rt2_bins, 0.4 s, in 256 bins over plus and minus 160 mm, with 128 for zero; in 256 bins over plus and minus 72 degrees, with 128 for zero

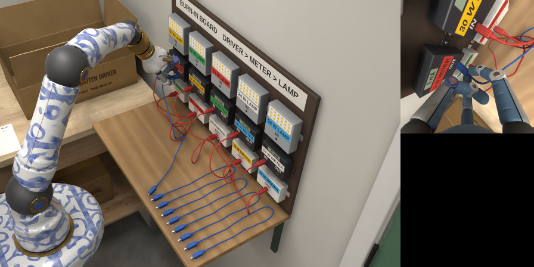R 603 250 160, 55 0 -84, -84 0 -55, 16, tips 0 28 99, 9 5 144, -8 5 143. Base. Camera 25 -831 1053, 40 61 -68, 85 -53 2

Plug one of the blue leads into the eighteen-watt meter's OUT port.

0 134 127 129 128 128 128 247 128 128 127 130 130 129 126 129 129 128 128 128
